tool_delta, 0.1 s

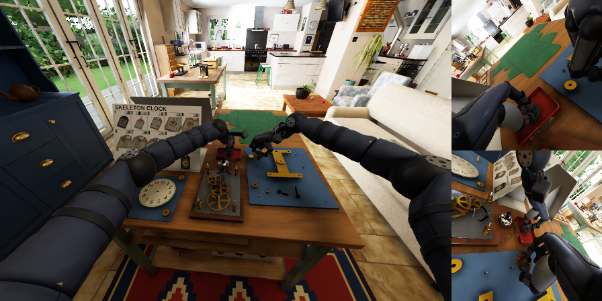R 151 426 538, -3 100 3, -77 -4 64, 1, tips 18 34 106, 19 57 108, 7 43 66, -10 40 59, -21 40 53. L 20 464 626, 3 100 7, -29 7 -95, 5, tips 15 -35 124, 23 -55 125, 6 -56 125, -10 -43 56, -22 -42 51. Base. Camera 509, 0 60 80, 100 0 0

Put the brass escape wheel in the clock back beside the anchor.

R501500482500500500499t500508496i501491495m500500497r500501499l500501499 L501500500500500500495t500494498i499503499m500504498r500501501l501500501
